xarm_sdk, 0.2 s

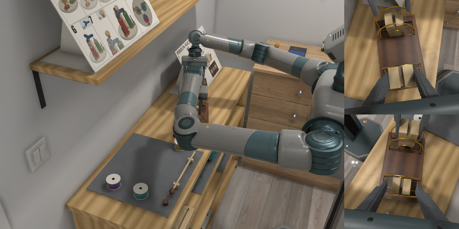R 695 -339 954, -11 33 -94, 94 33 0, 76. L 634 -172 935, 11 -30 -95, -94 -33 0, 58. Base. Camera 159 1148 1894, 33 -75 -57, -91 -40 0
right.set_servo_cartesian([695.0, -339.4, 953.6, 179.7, -20.5, 109.6])
right.set_gripper_position(503)
left.set_servo_cartesian([634.3, -171.7, 934.8, -179.9, -18.7, -70.8])
left.set_gripper_position(383)
base.move(0.0, 0.0, 0.0)

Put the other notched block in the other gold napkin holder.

right.set_servo_cartesian([695.1, -339.6, 953.5, 179.7, -20.5, 109.5])
left.set_servo_cartesian([634.6, -171.6, 915.7, -179.8, -18.7, -70.8])
left.set_gripper_position(317)
base.move(0.1, -0.1, 0.0)
